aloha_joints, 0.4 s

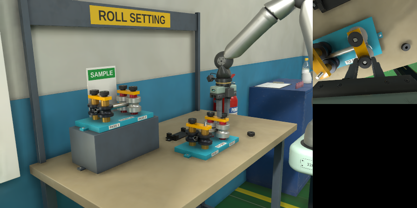R joints 101 11 22 125 -6 45 29, 97 -380 984, 0 0 -100, -97 26 0, 32. Torso joints 519. Base. Camera 1135 193 1272, -72 -66 -20, -67 74 -3
[1.769, 0.190, 0.380, 2.182, -0.102, 0.790, 0.511, 0.29, 0.519, 0.000, 0.000, 0.000]

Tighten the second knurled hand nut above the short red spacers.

[1.608, 0.178, 0.206, 2.186, -0.055, 0.776, 1.429, 0.00, 0.519, 0.000, 0.000, 0.000]
